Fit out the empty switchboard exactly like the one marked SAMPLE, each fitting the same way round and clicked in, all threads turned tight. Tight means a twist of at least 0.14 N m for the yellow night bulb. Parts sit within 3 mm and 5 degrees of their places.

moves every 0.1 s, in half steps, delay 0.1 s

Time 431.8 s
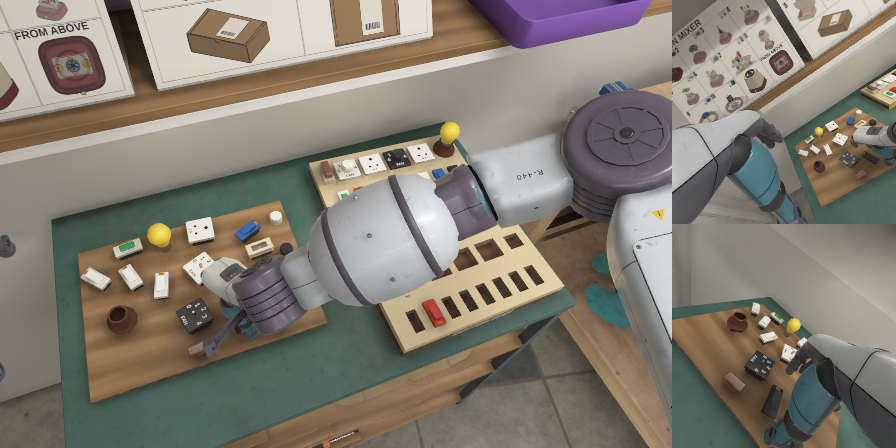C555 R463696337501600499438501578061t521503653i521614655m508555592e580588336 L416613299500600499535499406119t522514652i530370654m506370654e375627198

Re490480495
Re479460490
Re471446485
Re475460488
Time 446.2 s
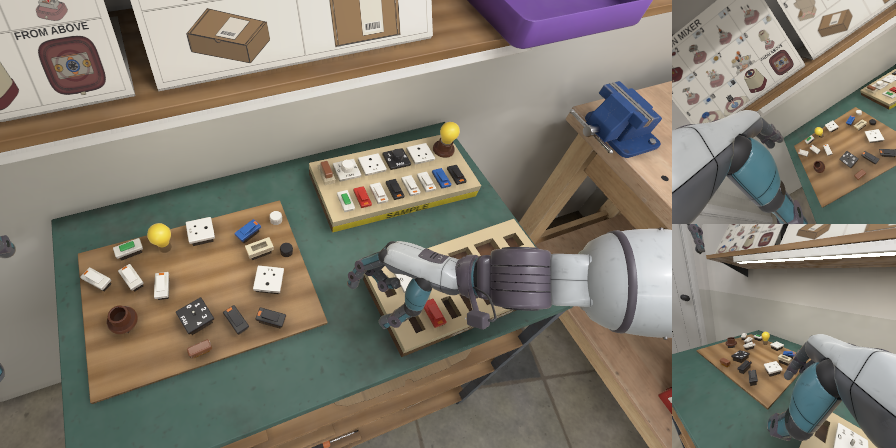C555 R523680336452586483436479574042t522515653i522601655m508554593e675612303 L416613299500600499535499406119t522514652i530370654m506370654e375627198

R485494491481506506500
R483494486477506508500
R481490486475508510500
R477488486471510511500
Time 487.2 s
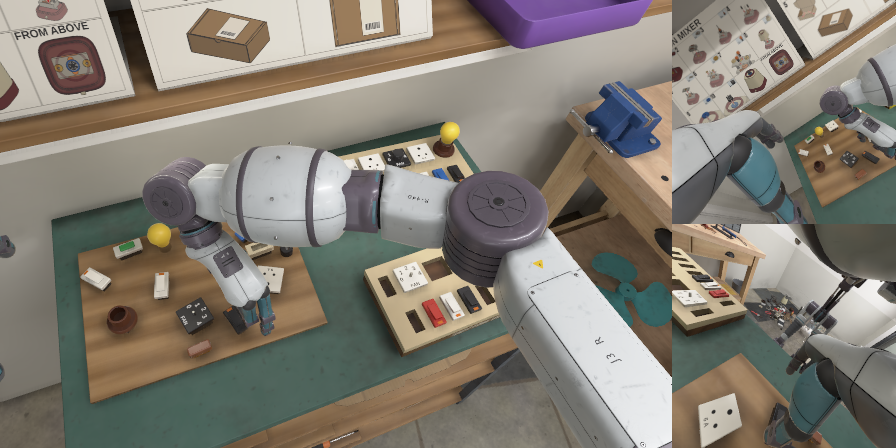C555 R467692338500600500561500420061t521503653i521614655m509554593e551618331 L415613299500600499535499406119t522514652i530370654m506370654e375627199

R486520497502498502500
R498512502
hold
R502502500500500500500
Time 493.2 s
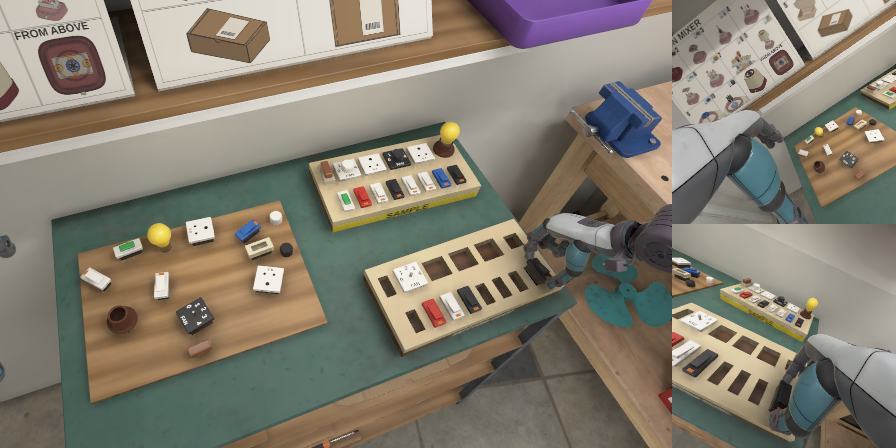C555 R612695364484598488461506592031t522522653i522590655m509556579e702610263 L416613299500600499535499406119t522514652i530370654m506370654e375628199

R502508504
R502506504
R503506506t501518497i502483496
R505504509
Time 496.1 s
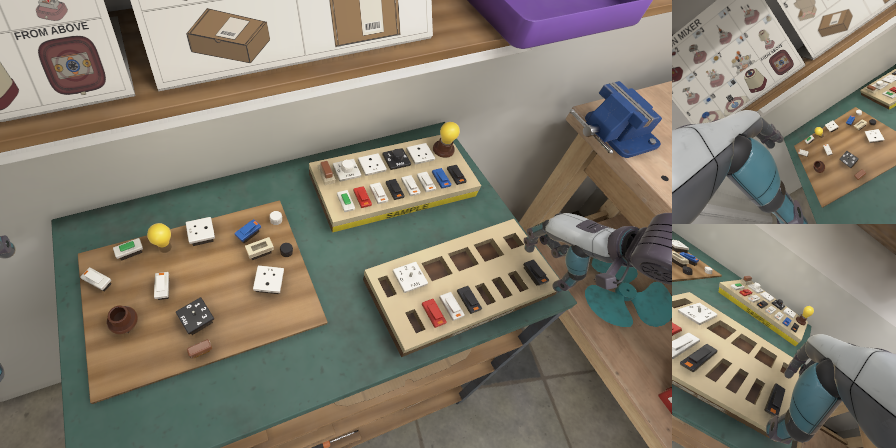C555 R613691362499600500462499592047t522511653i522604654m509553590e703610260 L416613299501600499535499406119t522514652i530370654m506370654e375627198

R522510454
R510516475500500498500
R503526492
R498530502
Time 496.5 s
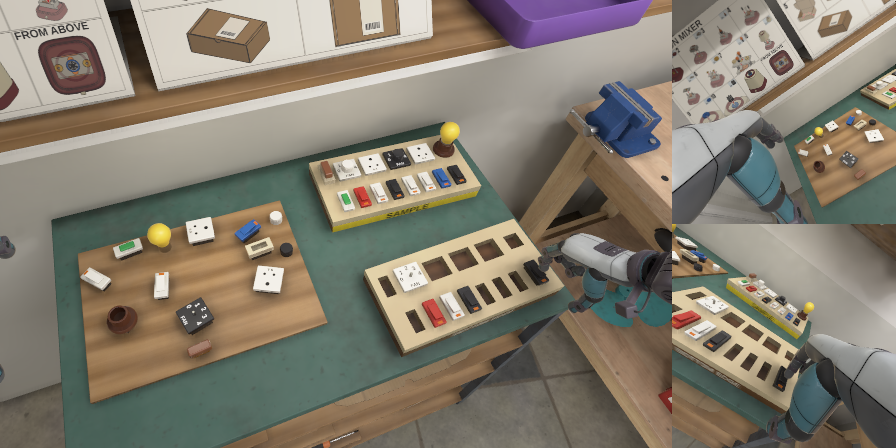C555 R617693352500600501462499592047t522512653i522604654m509554593e707610250 L416612299501600500535499406119t522514652i530370654m506370654e375628198

R500530502
R504532498i499502501
R504528500
R504530502
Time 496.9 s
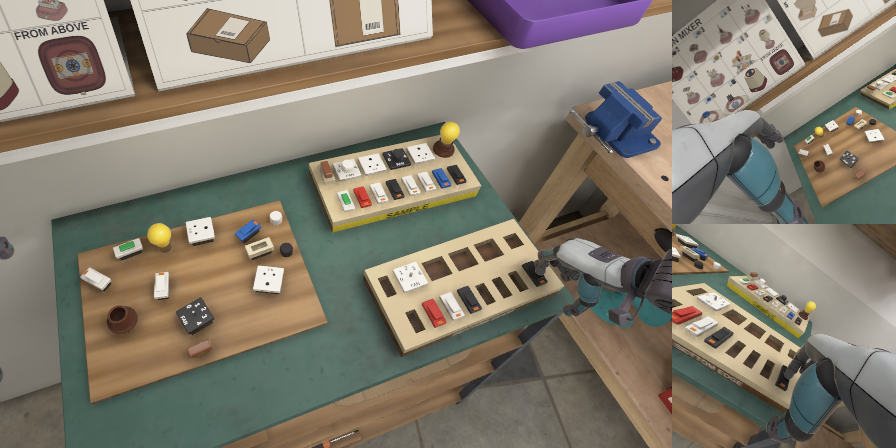C555 R616696352499600503462497592046t522512653i521603654m509554593e706609251 L415613299501600499535499406119t522514652i530370654m506370654e375628198

Ri500502501
hold
hold
R506518503t500501500
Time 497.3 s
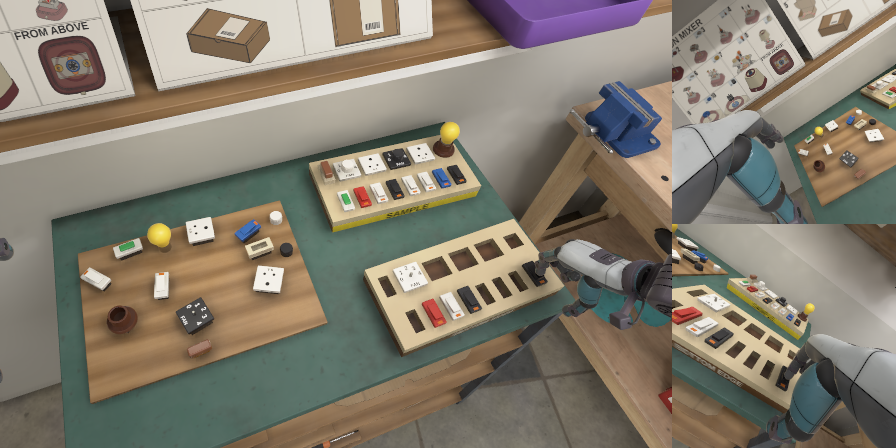C555 R616696352498600505461495592046t522512653i521602655m509554593e707609250 L415613298501600500535499406119t522514652i530370654m506370654e375628198

R504508502t500497500i501507500
R502496504t500494500i501511500
R493486505t499491500i500515499
R469472507t500493500i500508499
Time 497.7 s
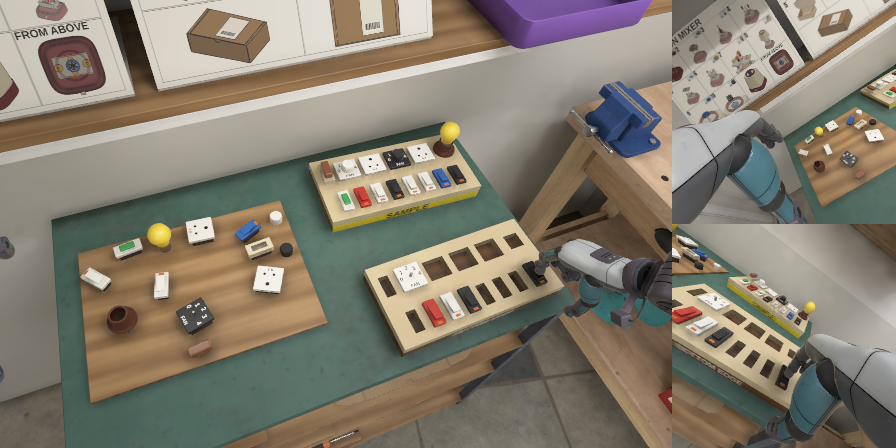C555 R617696352499600503462497592051t522510653i522608655m509554593e706609250 L416613299501600499535499406119t522514652i530370654m506370654e375628199

R443466509i500501500
R412476516498502498500i500497500
R387490524
R375498527500502500500
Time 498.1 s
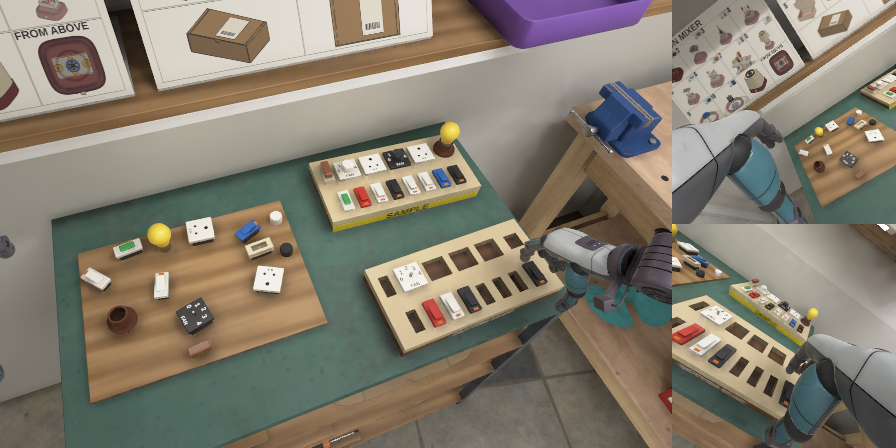C555 R606690354500600501462499593061t521503653i522615654m509554593e703610260 L416612299500600499535499406119t522514652i530370654m506370654e375627199

R371502526500502500500e437506621
R369502524e427502622
R369498526502502500500e417500619
R369500524
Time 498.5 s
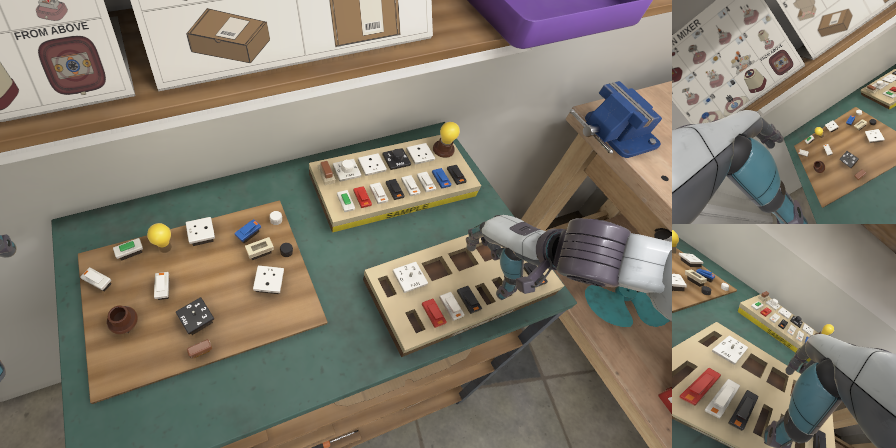C555 R582690359500600500463500593061t522503653i522613654m509554593e690611286 L416613299500600499535499406119t522514652i530370654m506370654e375628199

R369500524
R371502524500502500500
R371500524e391506590
R371500524502502500500e384504584
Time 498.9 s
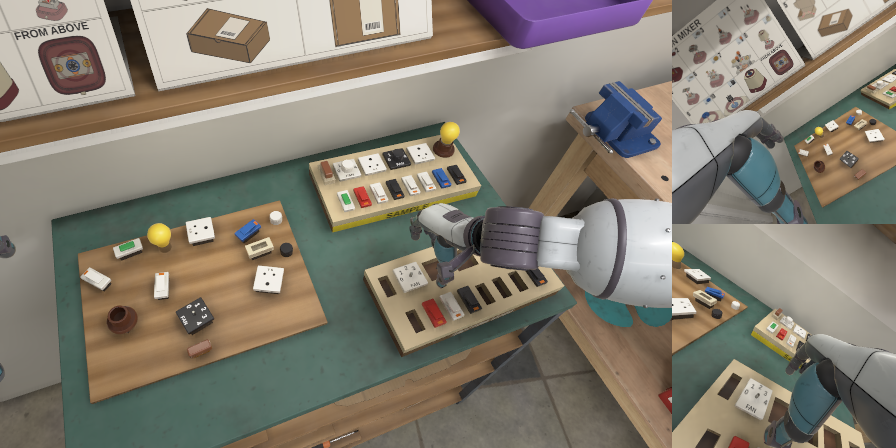C555 R550690366500600500465500594061t522503653i522613654m509554593e669613309 L416613299500600499535499406119t522514652i530370654m506370654e375628199

R371498524e385504574
R371502524e382508565
R371500524502502500500e380506557
R371502524e375508551
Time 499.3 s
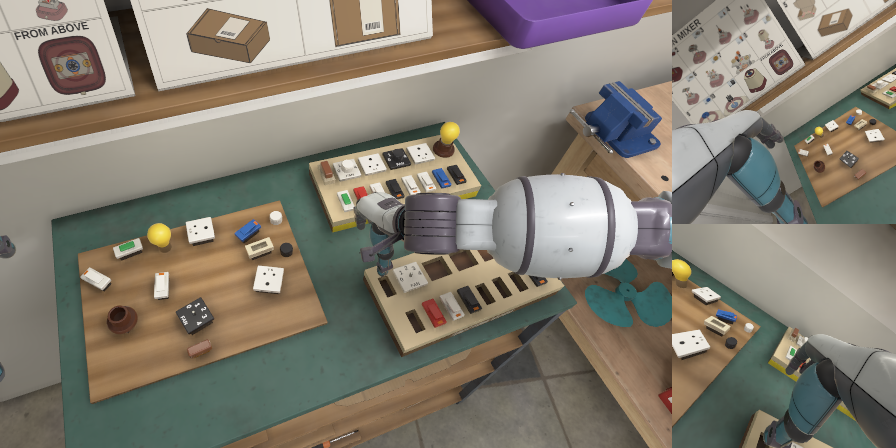C555 R526690370500600500466500594061t522503653i522613654m509554593e643614326 L416613299500600499535499406119t522514652i530370654m506370654e375627199

R371500524502502500500e374508543
R371500524e374508533
R369500524e373508525
R371500524502502502500e372508518
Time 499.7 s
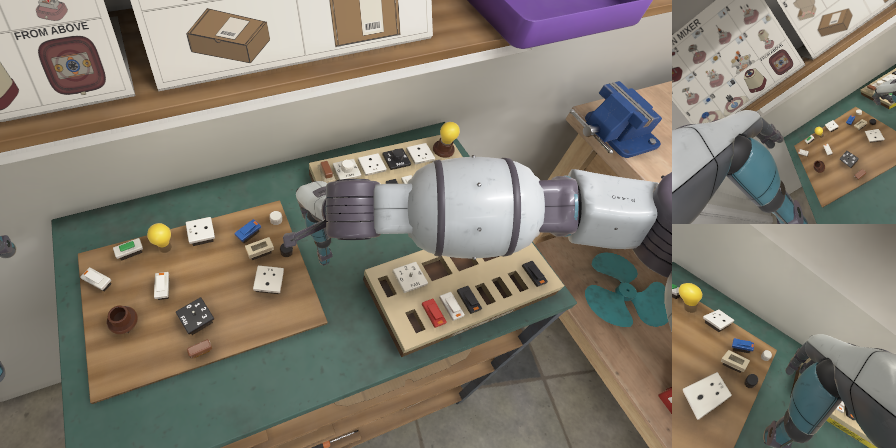C555 R495690376501600500467501594061t522503653i522613654m509554593e616615335 L416613299500600499535499406119t522514652i530370654m506370654e375627199

R371502524e371510510
R371500526e369508502
R373500527504502500500e368508494
R377508525e367514488
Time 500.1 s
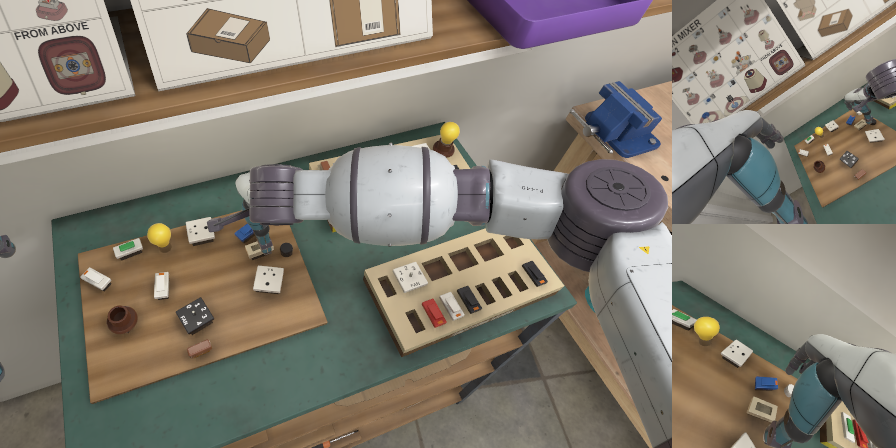C555 R470690381501600499468501595061t522503653i522613654m509554593e587617337 L416613299500600499535499406119t522514652i530370654m506370654e375627198

R381512523e375516481
R404520519502502502500e398518477
R432524514
R465522511
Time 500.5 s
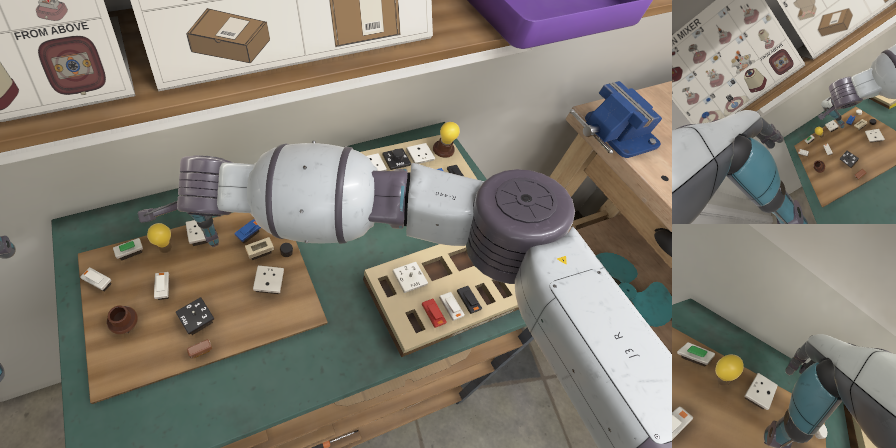C555 R442692386501600499470501595061t522503653i522613654m509554593e560620333 L415613299500600499535499406119t522514652i530370654m506370654e375628199

R487516507
R500508504
R502506502
hold
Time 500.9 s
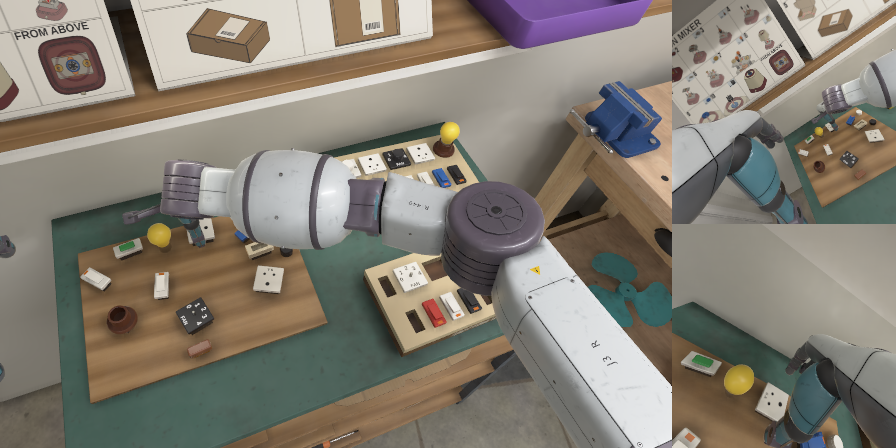C555 R436696388501600500470500595061t522503653i522613654m509554593e554622331 L416613299500600499535499406119t522514652i530370654m506370654e375628199

hold
hold
hold
R502518498t500502500i500496500
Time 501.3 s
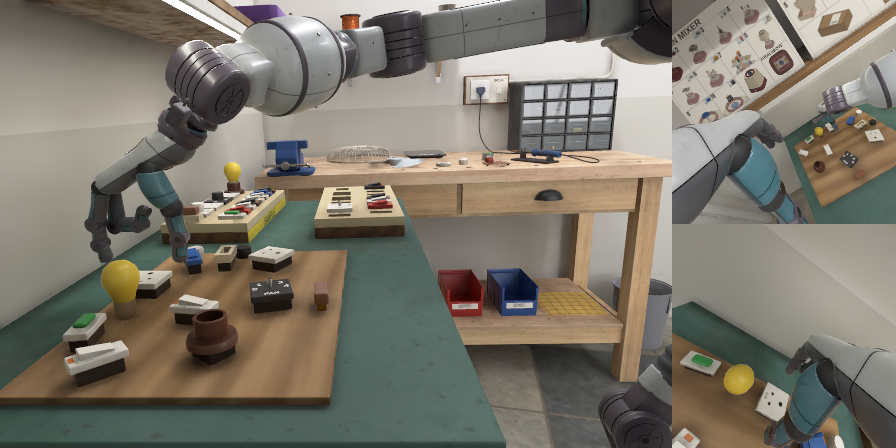C514 R428546409500600500401500512061t522503653i522613654m509554593e529472493 L500462353501600500600499493119t522514652i530370654m506370654e575477275

R504536499t500506500i500493500
R504540499498500501500t500509500i500490500
R501528497t500511500i500490500
R502520499t500511500i500489500
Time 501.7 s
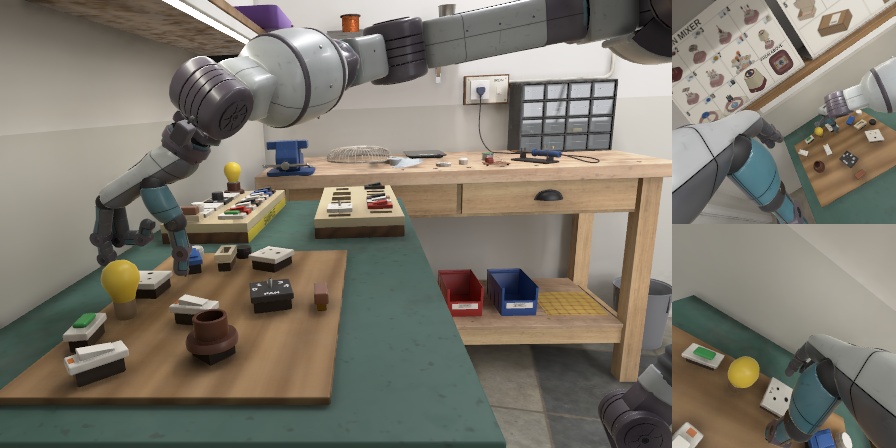C514 R429551409500600500401500512052t522508653i522606654m509554593e529476493 L500462354501600500600499493119t522514652i530370654m506370654e575477275

R502510499t500511500i500489500
R501502502t499510500i500490500
Rt500508500i500496500
Rt500498500i500501500
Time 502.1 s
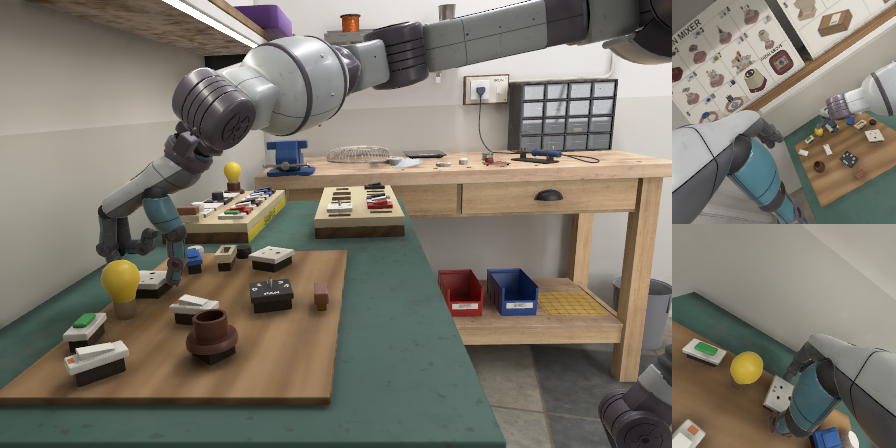C514 R429554409499600500401499512033t521521653i522593654m509554593e529477493 L500462354501600500600499493119t522514652i530370654m506370654e575477275

Rt501508499i501490499m500500498
Rt502519497i503478496m500499496
R498498501t502529494i504470493
R501488502500498500500i504473493m500500496e496486501
R505474507500496500500t502531492i504471492m500500496
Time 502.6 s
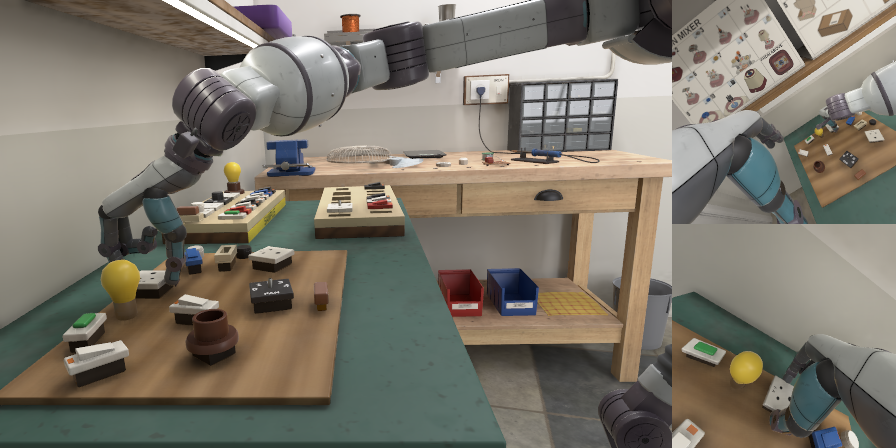C514 R429554409499600500401499512030t522522653i522590654m509554590e529477493 L500462354501600500600499493119t522514652i530370654m506370654e575477275

R514452527500490500500t502529493i504473493m500500496
R528442550499484498500t502527494i504474494m500500496
R539436582500474500500t502525495i504475494m500500496e520460618
R551444603499466498500t502523496i504477495m500500496e537460642
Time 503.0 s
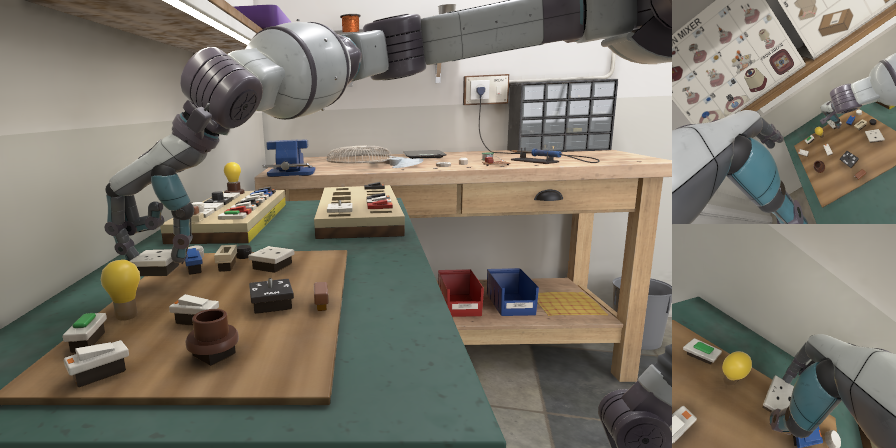C514 R432545414499600500400499505029t522523653i522590654m509554585e530472503 L500462353501600500600499493119t522514652i530370654m506370654e575477275

R559464615499462498500t502521496i503479495m500500496e550472650
R562482616499458498500t501520497i502480496m500501497e561484644
R562498618499458496500t501519497i502481496e568494635
R559496619499458496500t501518497m500502499e575492624
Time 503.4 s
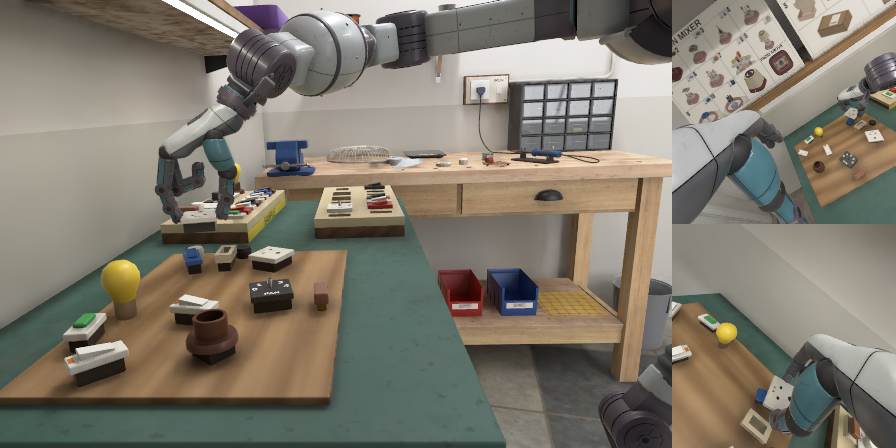C514 R444537437498600501402498478030t522522653i522591654m509554580e540466533 L500462354501600500600499493119t522514652i530370654m506370654e575477275

R561500619499458496500i502482497e580494614
R562500618499460496500e583494604
R563502620499460496500e584496596
R562500618499458496500t501517497i502483496e585500587
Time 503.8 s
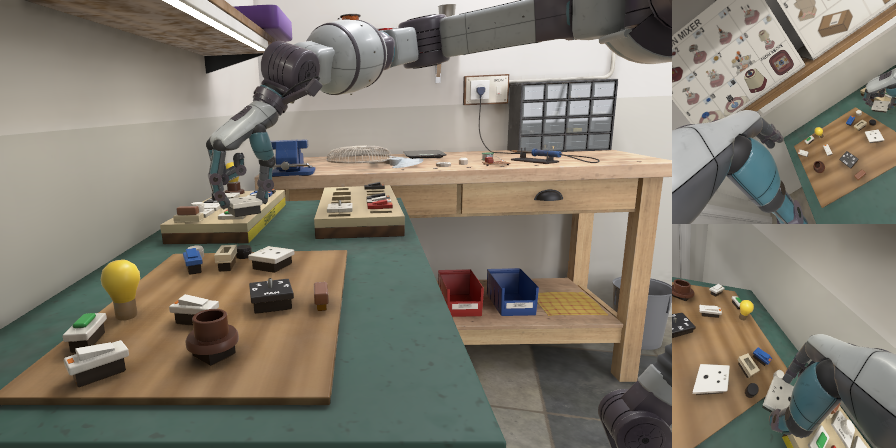C514 R455537459498600500412499453031t521522653i522591655m509556579e557464558 L500462354501600500600499493119t522514652i530370654m506370654e575477275

R561500619499458496500t501516498i502485497e586506578
R561500619499458498500t501514498i502486497e586508570
R562500618499458498500t501515498e582510560
R562502618499460496500t501516497i502485497e577512551
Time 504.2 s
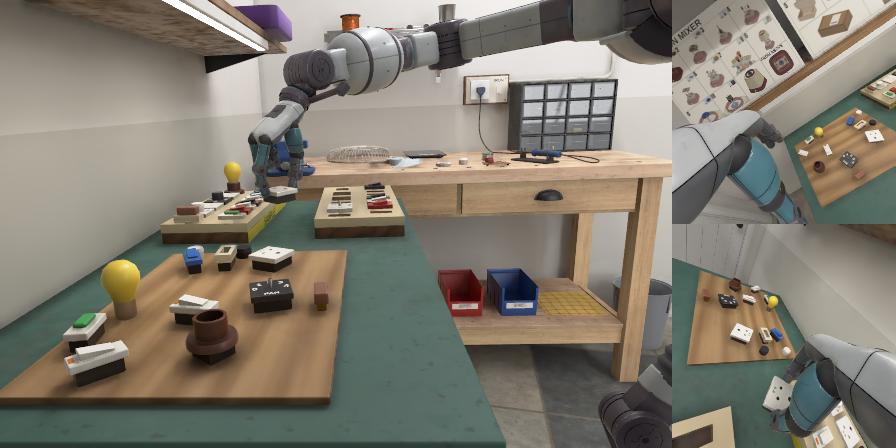C514 R470537487498600500432499426031t521522653i522590655m509556579e575465575 L500462354501600500600499493119t522514652i530370654m506370654e575477275

R561500619499460496500t501518497i502484497e572510543
R562502618499458496500i502483497e566510536
R561500619499458498500t502519497i503482497e559506530
R561504619501458497500e551502525
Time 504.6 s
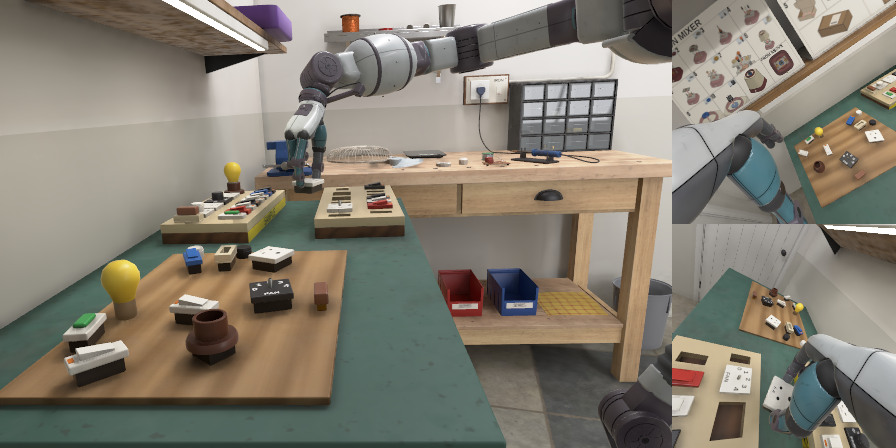C514 R484537512498600500457499410031t521522653i522590655m509556579e592467585 L500462354501600500600499493119t522514652i530370654m506370654e575477275

R557504616501460497500
R557514607501462496500t502518497i502483496
R547522587501470496500t501516498i501484497
R533524565501478497500i501485497
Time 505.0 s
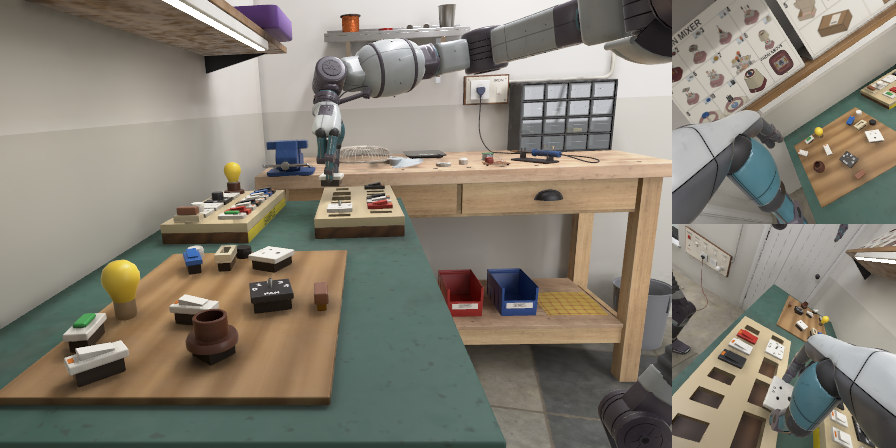C514 R496538536498600500485499401031t522522653i523591655m509556579e602468590 L500462354501600500600499493119t522514652i530370654m506370654e575477275

R520522538501486497500
R508516516
R501510504
Rt501516497
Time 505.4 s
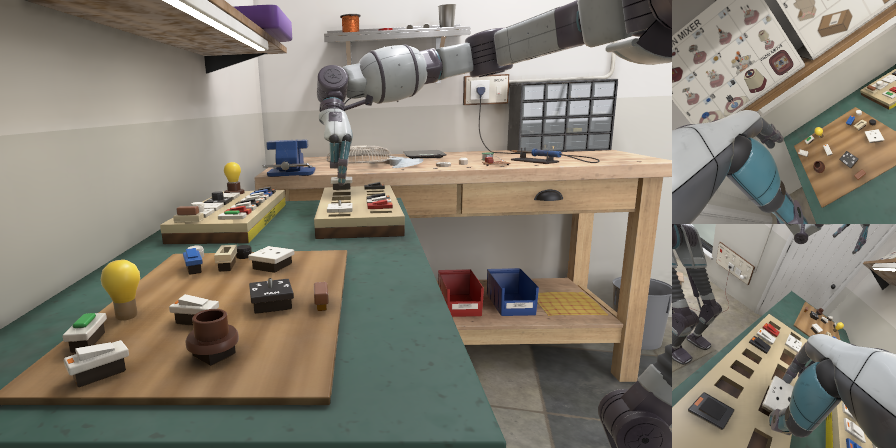C514 R501542546499600499496499400031t522522653i522590655m509556579e605469591 L500462354501600500600499493119t522514652i530370654m506370654e575477275

hold
hold
R500504500502500495500
R498508501506500487500t501517497i502484497e473494490
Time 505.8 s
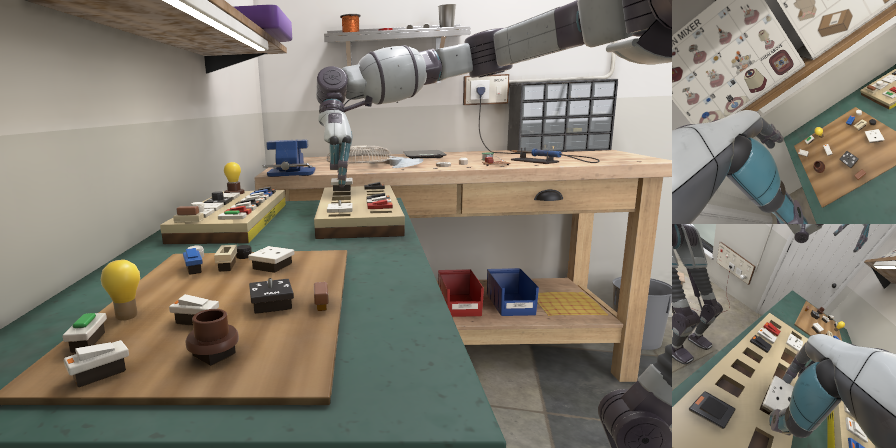C514 R501543546499600500496500400031t522522653i522590655m509556579e605470591 L500462354501600500600499493119t522514652i530370654m506370654e575477275

R496510499508500487500t501518497
R495508498507500489500
R497508497506500492500
R497508499
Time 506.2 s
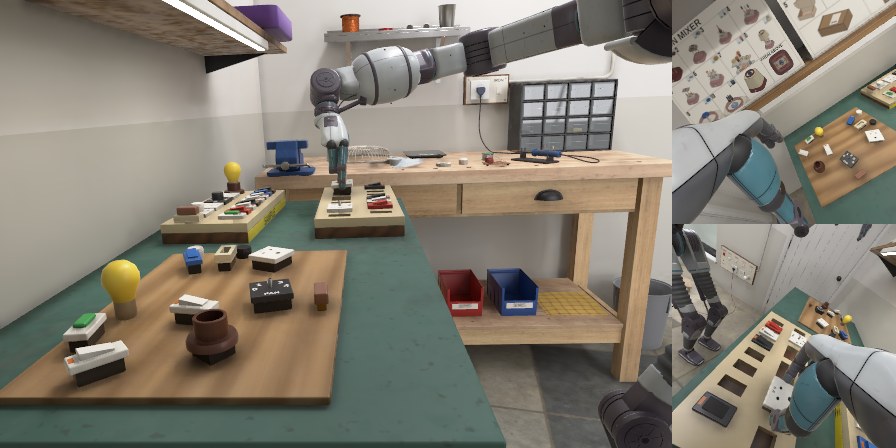C514 R501545546508600504496505400031t522522653i522590655m509556579e600469589 L500462353501600500600499493119t522514652i530370654m506370654e575477275

R497506497
R496504495
R494504494
R494504496
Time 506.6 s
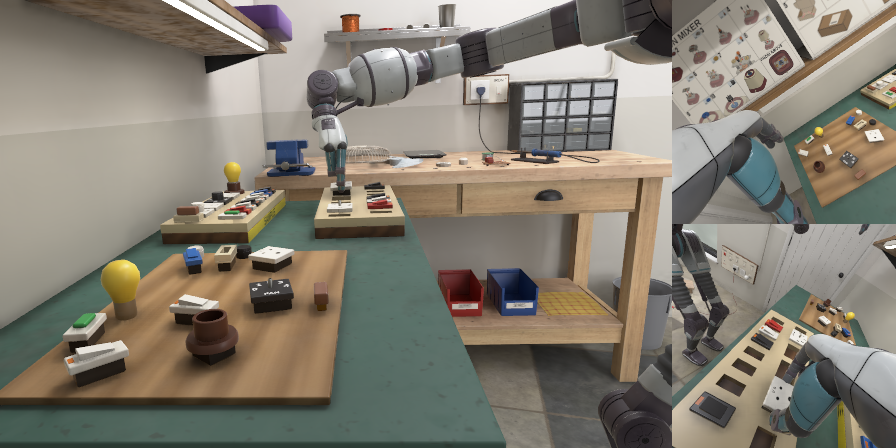C514 R500546545509599506497506400031t522522653i522590655m509556579e597470588 L500462354501600500600499493119t522514652i530370654m506370654e575477275

R497504499497500503500
R502506499493500511500
R505510502492500513500
R506512504492500513500
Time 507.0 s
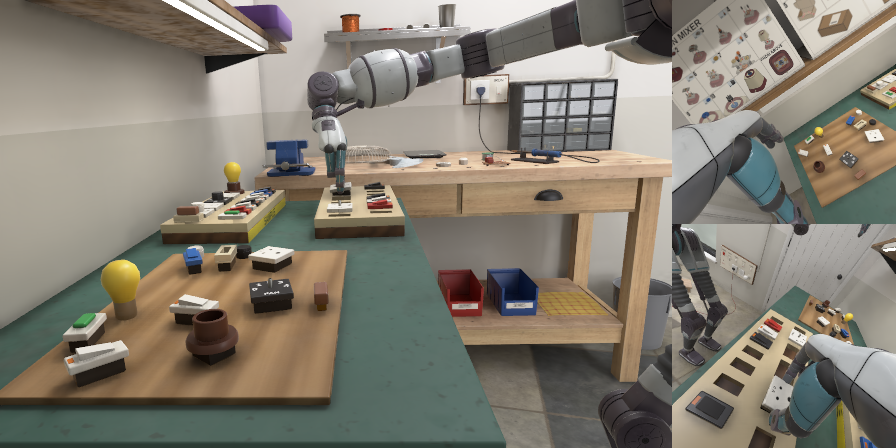C514 R500547545508600504496505400031t522521653i522590655m509556579e599470589 L500462354501600500600499493119t522514652i530370654m506370654e575477275

R505512502493500511500
R505508502
R503508503
hold
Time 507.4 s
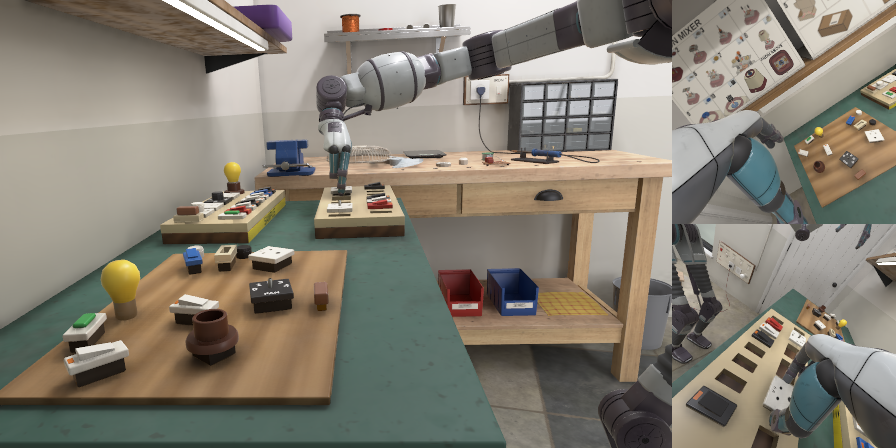C514 R501548545499600499496499400031t522522653i522590655m509556579e603471591 L500462353501600500600499493119t522514652i530370654m506370654e575477275

hold
hold
Rt500510499i501491499
Rt500501500i500499500
R503506501t500499500i500501500
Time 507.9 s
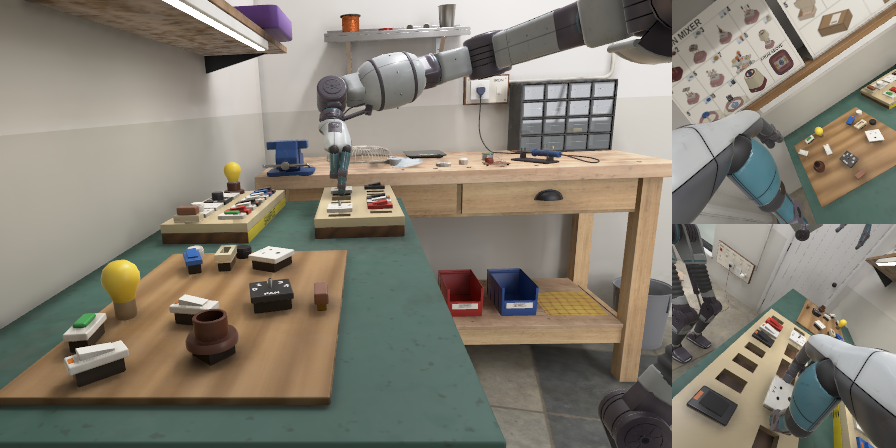C514 R501548546499600499496499400032t522521653i522591655m509556579e604471591 L500462353501600500600499493119t522514652i530370654m506370654e575477275

Rt500499500
R500504500t500499500i500501500
R500498500
R500484500t501495500i500505500
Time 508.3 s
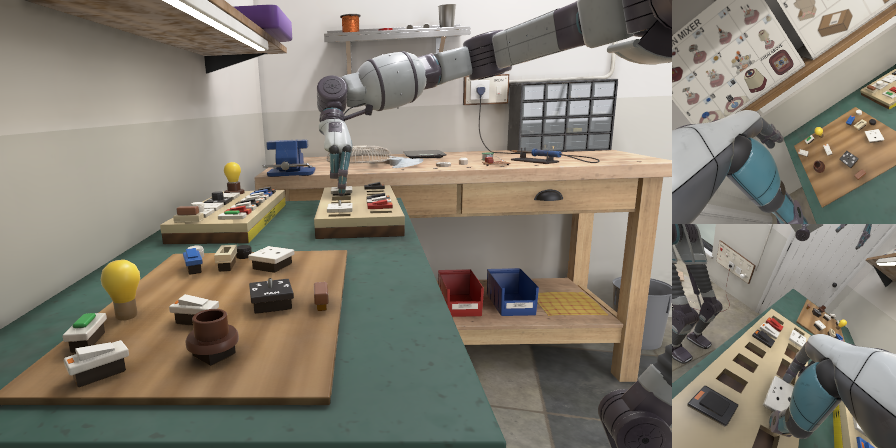C514 R501548546499600499496499400034t521520653i522592655m509556579e604471591 L500462354501600500600499493119t522514652i530370654m506370654e575477275

R501468502t501492500i500510500m500499506
R501464504502500499500t500491500i500511500m500498509
R500470511504500499500t500496500i500507500m500498509
R499484534515500499500m500500507
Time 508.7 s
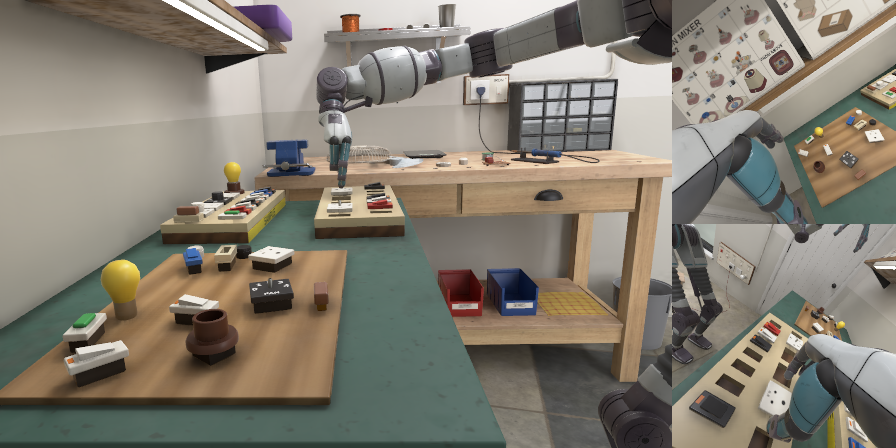C514 R501543546499600500496500400045t522513653i522601655m509555584e605470591 L500462354501600500600499493119t522514652i530370654m506370654e575477275

R499496558525500498500t500501500m500500505e498480501
R499502553523500498500m500500504
R498504537516500499500
R500514519
